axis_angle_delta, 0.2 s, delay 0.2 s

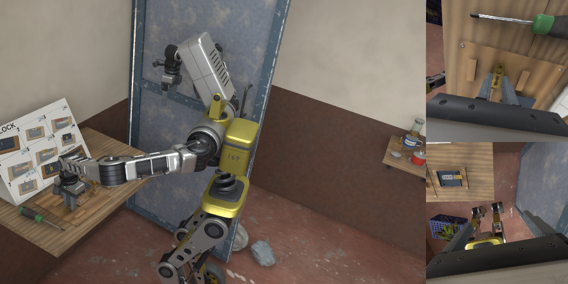R 304 -181 1152, 0 0 -100, 0 -100 0, 110. L 497 318 845, 0 0 -100, 98 -20 0, 21. Base. Camera -237 1425 2005, 16 -83 -53, -95 -27 14

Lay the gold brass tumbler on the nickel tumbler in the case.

right position: 0.0 0.0 0.0
left position: 0.2 -0.5 1.7; rotation: 0.01 0.12 -0.99 0.2; gripper: 0.0
